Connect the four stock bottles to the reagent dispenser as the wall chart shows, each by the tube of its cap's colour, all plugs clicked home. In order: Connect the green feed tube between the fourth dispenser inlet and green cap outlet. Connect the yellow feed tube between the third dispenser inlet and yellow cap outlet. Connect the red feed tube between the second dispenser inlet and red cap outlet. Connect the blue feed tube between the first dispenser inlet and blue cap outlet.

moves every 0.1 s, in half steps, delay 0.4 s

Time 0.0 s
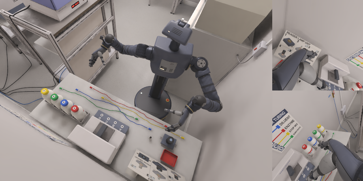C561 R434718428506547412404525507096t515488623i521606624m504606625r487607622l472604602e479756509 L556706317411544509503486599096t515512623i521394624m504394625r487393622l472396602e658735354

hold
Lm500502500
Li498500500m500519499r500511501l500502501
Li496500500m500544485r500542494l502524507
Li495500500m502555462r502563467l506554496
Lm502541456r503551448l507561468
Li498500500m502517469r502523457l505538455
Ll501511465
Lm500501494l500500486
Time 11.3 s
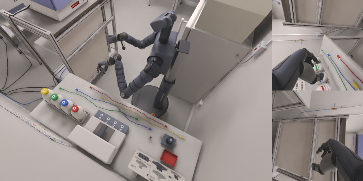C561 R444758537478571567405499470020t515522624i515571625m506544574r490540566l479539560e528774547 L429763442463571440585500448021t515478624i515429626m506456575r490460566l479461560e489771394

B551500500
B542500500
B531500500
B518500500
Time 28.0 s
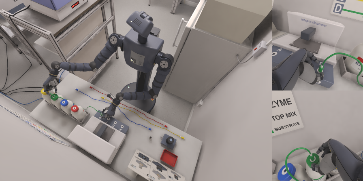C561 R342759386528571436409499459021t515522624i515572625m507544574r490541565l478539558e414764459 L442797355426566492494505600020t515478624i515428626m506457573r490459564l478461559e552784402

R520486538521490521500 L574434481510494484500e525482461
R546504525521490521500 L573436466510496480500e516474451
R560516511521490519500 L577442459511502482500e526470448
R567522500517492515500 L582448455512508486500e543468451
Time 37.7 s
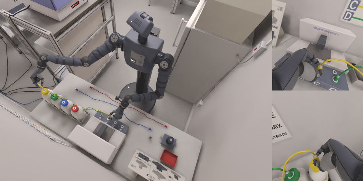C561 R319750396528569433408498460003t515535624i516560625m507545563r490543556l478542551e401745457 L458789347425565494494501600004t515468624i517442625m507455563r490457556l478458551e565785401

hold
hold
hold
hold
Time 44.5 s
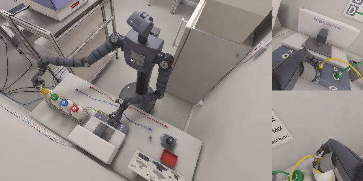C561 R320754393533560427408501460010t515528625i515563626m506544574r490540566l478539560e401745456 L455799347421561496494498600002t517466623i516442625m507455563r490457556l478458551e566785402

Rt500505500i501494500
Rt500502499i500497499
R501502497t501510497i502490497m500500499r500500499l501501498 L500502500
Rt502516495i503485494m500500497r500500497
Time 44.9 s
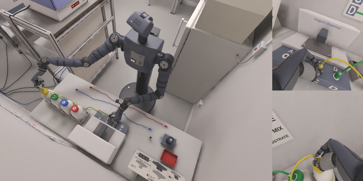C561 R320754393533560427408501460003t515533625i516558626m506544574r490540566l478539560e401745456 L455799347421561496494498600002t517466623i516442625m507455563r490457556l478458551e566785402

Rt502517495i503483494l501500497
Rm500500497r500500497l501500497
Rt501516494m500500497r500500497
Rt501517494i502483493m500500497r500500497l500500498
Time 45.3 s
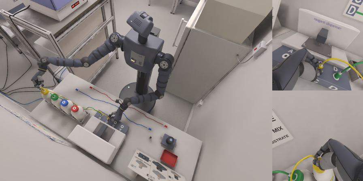C561 R320754393533560427408501460000t515536625i516554626m506544574r490540566l479539560e401745456 L455799347421561497494498600002t517466623i516442625m507455563r490457556l478458551e566785402

R499502498m500500497r500500497l500500498
R500506500
R500510500m500500497r500501497l500501498
R500518500
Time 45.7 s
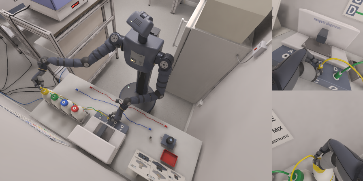C561 R320754393533560427408501460000t516537625i518553626m506544570r490540562l479539556e401745456 L455799347421561497494498600002t517466623i516442625m507455563r490457556l478458551e566785401

R500526500m500500497l500501498
R502532499r499501498
R502536499 L497502499
R499538496m500501499r499501499l500501499
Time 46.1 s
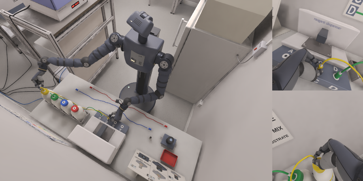C561 R320754393533559427408501460000t517536625i520553626m506544567r491540559l479540554e401745456 L455799347421561497494498600002t517466623i516442625m507455563r490457556l478458551e566785402

R500540494
R501532496
R503524495r500501499
R502508493
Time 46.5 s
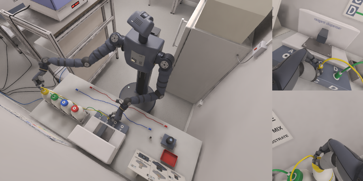C561 R320755394532559426408500460000t518537625i520553626m506544564r490541556l479541552e401746457 L455799347421561496494498600002t517466623i516442625m507455563r490457556l478458551e566785402

R500496494
R501498496
hold
R502500499
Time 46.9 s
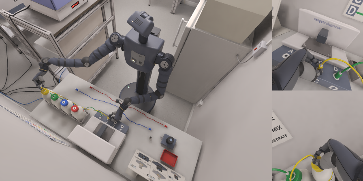C561 R320756394532559426408500460000t518537625i520553626m506545563r490542556l478542551e401747457 L455799347421561496494498600002t517466623i516442625m507455563r490457556l478458551e566785402

hold
Rt500515495i500484494r500501501 Lt502479491i504522490
Rt499505497i498493497m500499504r500499502l501499502 Lt500496499i500504499
Rt499492499i497509499m500500506r500498506l501498505 Lt500501500i500499500
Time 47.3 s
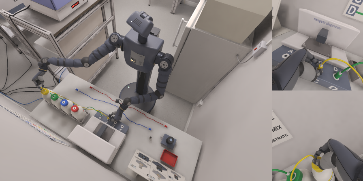C561 R320756394533560427408501460000t517537625i520553626m506545563r490542556l478542551e401746457 L455799347421561496494498600002t517466624i516442625m507455563r490457556l478458551e566785401

Rt499486500i496520500m500498508r500498509 Lt500502500i499498500
Rt499485500i497524499m500499507r500499507l500499504 Lt500503500i500497500
Rt500491500i498513499m500500505r500500504 Lt499506500i499493500m500500502r500501501l500501501
Rt500497500i499503499m500500502r500500502l500500502 Lt498511500i499488499r500501502l500501502
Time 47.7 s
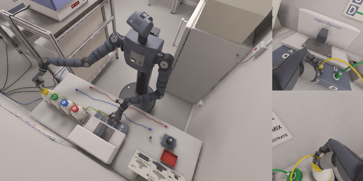C561 R320755394533560427408501460000t516536625i520552626m506544564r490543557l478541551e401746457 L455799347421561497494498600003t518467624i516442626m507455563r490457556l478458551e566785402

Ri499497500m500501501l500500502 Lt498508500i499491499m500501507r500502506l500501506
Ri500498500 Li500495500m500501504r500501504l501502506
Rl500500501 Lm499500506r500501507l501502509
Rl501500501 L506498500m499500505l501501508
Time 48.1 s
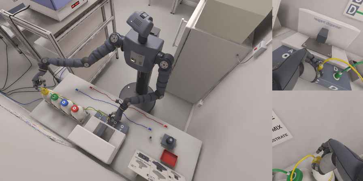C561 R320756393533560427408502460021t515522624i515574625m506543573r490540565l478539557e401746457 L455799347421561497494497600009t518471624i516437626m507455563r490457556l478458551e566785401

L523492501t499499501m500500502r500501503e524498497
L540482502m500500502r500500501l500499504e542496493
R501498497 L553470502m500500502r500500501l501500500e551496495
R499496504 L563456501498500501500l500500499e559492494
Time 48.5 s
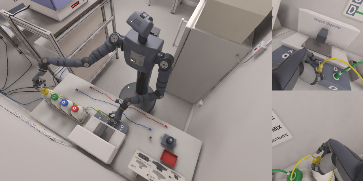C561 R320756394533560427408501460021t515522624i515572625m506544574r490540566l478539559e401746457 L455799347421561497494497600021t516478624i515428625m506456569r490459562l479461557e566785401

R493492519 L570444501492500502500l500500498e568486491
R485486534 L576442501484502503500l500500498
R478478545506498505500 L582452500473504500500
R479470553512494513500 L587470498465502496500l500500498
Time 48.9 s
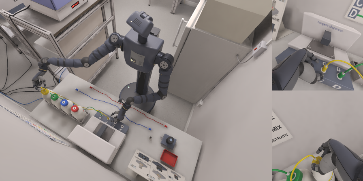C561 R320756393533560427408501460021t515522624i515572625m506544574r490540566l479539559e401746456 L463795347421561497494497600020t515478625i515428626m506457573r490460566l479461564e574784401

R481464560521492521500 L590498501463500489500
R494468561527490525500 L592522505464498480500
R525488553530488528500 L590534507466494473500e572478549
R556512537530486528500 L591534509469488468500e561478548
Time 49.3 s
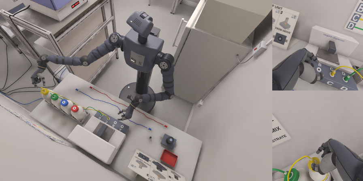C561 R317753400533561428409501459021t515522624i515572625m506544574r490540566l479539559e399743460 L480783347420560490495510599020t515477625i515428626m506457574r490460566l479461561e591781400

R576528520527488525500 L590528507470484459500
R584536513526490521500 L588520506473480454500
R585540511526490521500e552574519 L585512505476478451500
R584540513524488522500 L582504501479476448500
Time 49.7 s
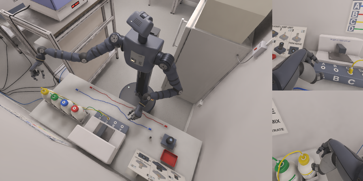C561 R317748413524579444413493452021t515522624i515572625m506544574r490540566l479539559e397744466 L501786347430565472497537593020t515477625i515428626m506457574r490460566l478461560e609776410

R584540513524488522500 L582504495485478444500
R586542513524490522500 L581508491492480442500e515484489
R587542510526490521500 L581510489500482441500e514480479
R587540510526488521500 L579514486507486441500e515478474
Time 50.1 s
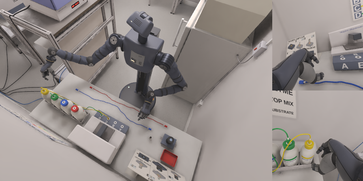C561 R334755418511592463419487443021t515522624i515572625m506544574r490540566l479539559e407761471 L522791347459576449501556583020t515477625i515428626m506457574r490460566l478461560e619771418

R585540511524488522500 L578514480515490441500e517474467
R584542513524490522500 L579508477522494443500e520466458
R586542513526490521500 L581502477529498445500e525454454
R585542511526490521500 L583498476532502448500e531438452
